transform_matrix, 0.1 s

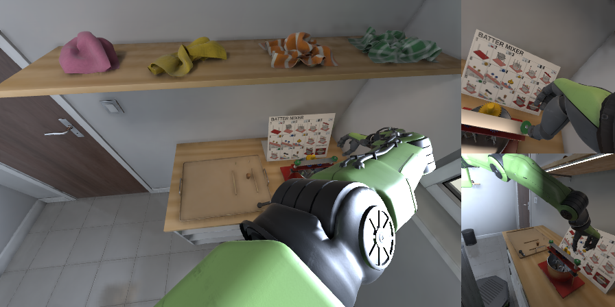R 104 -800 264, 10 9 -99, 66 -75 0, 42, tips 14 18 124, 24 76 126, 6 75 125, -10 40 66. Base. Head -41 53. Camera 106 -49 873, 46 -40 -80, -65 -76 0
matrix: 0.741 0.665 0.100 0.104 0.659 -0.747 0.089 -0.800 0.134 -0.001 -0.991 0.264; gripper: 0.042; thumb: 0.014 0.018 0.124; index: 0.024 0.076 0.126; middle: 0.006 0.075 0.125; ring: -0.010 0.040 0.066
base: 0.000 0.000 0.000
head: -0.713 0.919

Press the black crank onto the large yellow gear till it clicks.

matrix: 0.740 0.665 0.099 0.105 0.659 -0.747 0.089 -0.800 0.133 0.000 -0.991 0.264; gripper: 0.043; thumb: 0.014 0.017 0.124; middle: 0.006 0.075 0.126; ring: -0.010 0.040 0.065
base: 0.000 0.000 0.041
head: -0.711 0.919
